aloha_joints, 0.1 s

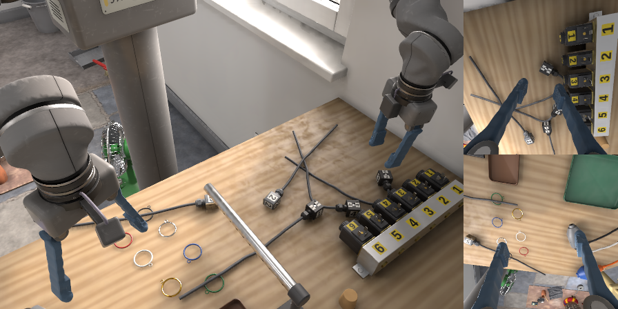R joints 71 54 -66 98 124 -125 70, 539 -331 176, 0 0 -100, 24 -97 0, 124. L joints 101 27 -126 67 -92 83 75, 638 259 106, -5 4 -100, 92 -39 -7, 50. Camera 884 -364 665, -56 45 -70, 63 78 0
[1.755, 0.479, -2.198, 1.175, -1.609, 1.447, 1.312, 0.40, 1.244, 0.943, -1.146, 1.706, 2.163, -2.177, 1.226, 1.00]

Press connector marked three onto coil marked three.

[1.711, 0.469, -2.189, 1.114, -1.615, 1.438, 1.856, 0.40, 1.243, 0.943, -1.146, 1.706, 2.163, -2.177, 1.226, 1.00]
